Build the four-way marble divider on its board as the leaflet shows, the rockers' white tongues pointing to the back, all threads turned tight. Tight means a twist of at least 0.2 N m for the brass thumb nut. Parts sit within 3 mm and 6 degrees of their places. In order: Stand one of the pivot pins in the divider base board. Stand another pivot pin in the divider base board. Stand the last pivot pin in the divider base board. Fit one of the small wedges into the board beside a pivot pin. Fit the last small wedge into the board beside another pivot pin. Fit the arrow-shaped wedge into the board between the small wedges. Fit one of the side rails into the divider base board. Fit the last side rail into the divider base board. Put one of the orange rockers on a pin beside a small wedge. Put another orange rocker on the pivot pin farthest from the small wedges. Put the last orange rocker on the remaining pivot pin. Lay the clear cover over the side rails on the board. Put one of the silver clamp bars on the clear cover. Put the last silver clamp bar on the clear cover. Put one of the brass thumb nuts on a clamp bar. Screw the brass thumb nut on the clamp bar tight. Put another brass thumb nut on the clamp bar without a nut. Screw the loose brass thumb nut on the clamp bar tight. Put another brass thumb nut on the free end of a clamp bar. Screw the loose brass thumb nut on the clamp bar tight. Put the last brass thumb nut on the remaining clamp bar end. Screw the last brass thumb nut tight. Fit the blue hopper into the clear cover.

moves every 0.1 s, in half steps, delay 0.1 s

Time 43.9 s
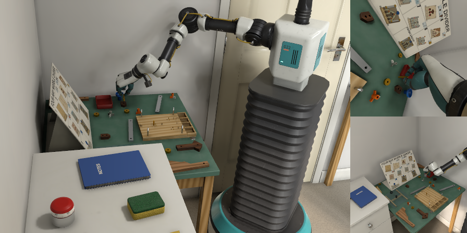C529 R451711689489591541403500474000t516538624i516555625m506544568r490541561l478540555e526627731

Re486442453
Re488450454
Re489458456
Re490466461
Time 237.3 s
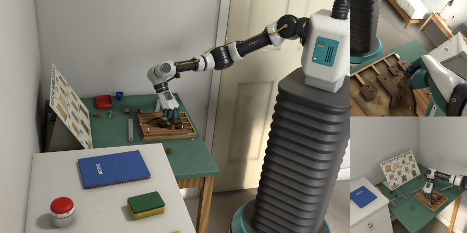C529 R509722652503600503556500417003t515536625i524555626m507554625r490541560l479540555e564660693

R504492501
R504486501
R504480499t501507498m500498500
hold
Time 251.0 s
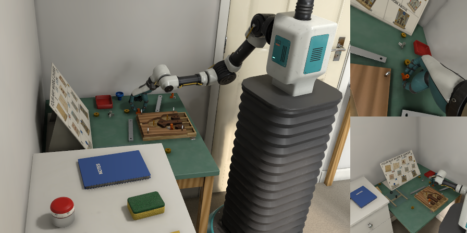C529 R469732694500600500402500521023t515528624i523566625m506566626r490540566l479539560e572684707

Rt500504500i500496500m500494499
Rt500504500i500496500m500495500
Rt500504500i500496500m500496500
Rt500504500i500495500m500495500
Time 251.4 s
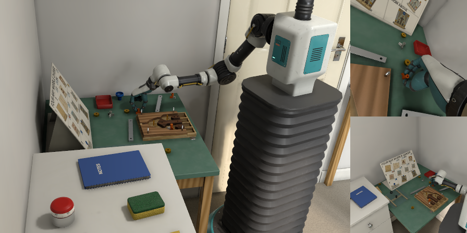C529 R469732694500600500402500521012t515533624i523561625m506558625r490540566l479539560e572684707

Rt500505500i500495500m500495500
Rt500505500i500495500m500495500
Rt500502499i500499499m500499499
Rt500505498i500498499m500499499r500500498l500500498
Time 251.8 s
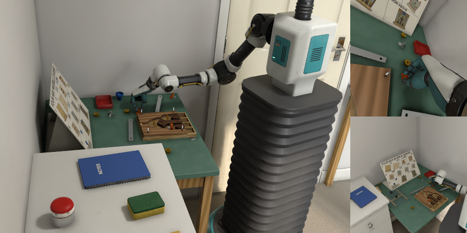C529 R469732694500600500402500521005t515536625i524557626m506554626r490540566l479539560e572684707

Rr500500497
Rt500506498i499497499m500497499r500500497l500500497
Rr500500497
hold
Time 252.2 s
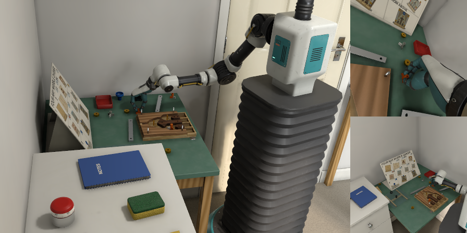C529 R469732694500600500402500521005t515537624i524557625m506555625r490540563l479540557e572684707

Rt500505499r500501498l500501498
hold
R503492499
R503462499
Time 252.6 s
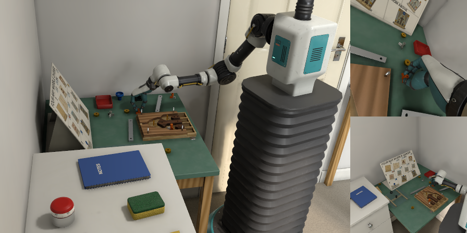C529 R469732694500600500402500521005t515536625i524557625m507554625r490541561l478540555e572684707

R503428497502496501500
R510406482502478501500
R520412464500456500500
R533440443500432500500
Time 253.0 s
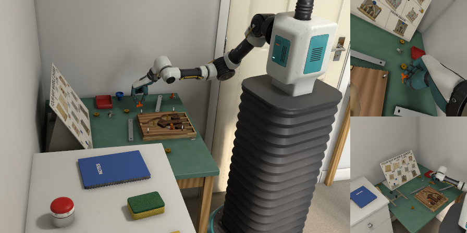C529 R470719692500600501401500512005t515536625i524557625m507554625r490541561l478541555e571681712

R540470429498416499500
R544492422499410497500
R543496419498408499500
R545498420498408499500
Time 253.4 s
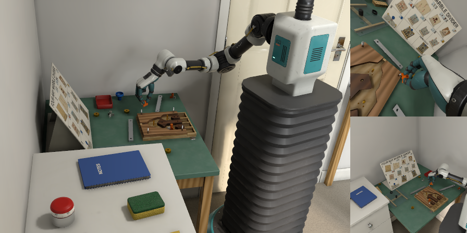C529 R478714678500600501409501457005t515536625i524557625m507554625r490541561l478541555e572675721

R542498421498410499500
R539500426498416499500
R534504435498426499500
R526518454498448499500
